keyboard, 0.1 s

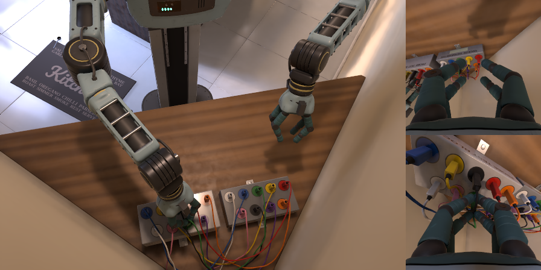R -12 776 132, 20 95 -23, 76 0 65, 0, tips 19 -4 132, 19 7 133, -19 8 132, -19 -9 131. L 267 720 341, -2 88 -47, 100 0 -4, 25, tips 19 21 131, 19 -20 131, -19 -21 131, -19 21 131. Base. Camera 906, 5 91 42, 100 -5 0

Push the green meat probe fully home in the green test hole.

R> f2 thumb 0 3 -3 index 0 -3 -5 middle 0 -3 -5 ring 0 3 -5
